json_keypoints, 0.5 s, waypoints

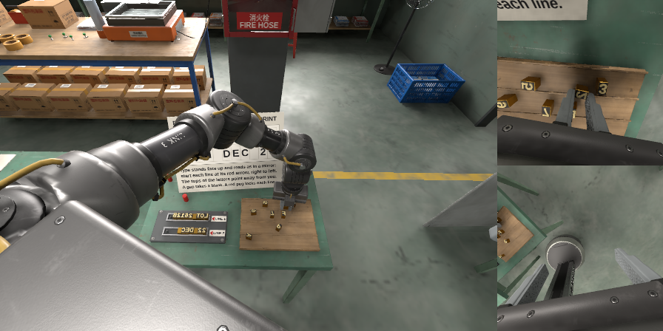R 440 -318 396, 0 0 -100, 0 -100 0, 110. L 542 104 24, 0 0 -100, 32 -95 0, 19. Base. Head 28 50. Camera 118 36 742, 57 30 -77, 47 -88 0
{"right": {"points": [440.5, -317.6, 515.5, 440.5, -252.6, 395.6, 440.5, -382.6, 395.5]}, "left": {"points": [542.4, 103.5, 143.8, 548.4, 85.5, 23.8, 536.0, 122.3, 23.9]}, "base": [0.0, 0.0, 0.000], "head": [0.487, 0.871]}

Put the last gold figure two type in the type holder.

{"right": {"points": [440.6, -317.5, 515.5, 440.6, -252.5, 395.5, 440.6, -382.5, 395.5]}, "left": {"points": [540.2, 105.8, 175.2, 544.7, 92.1, 55.2, 535.5, 120.4, 55.3]}, "head": [0.485, 0.871]}
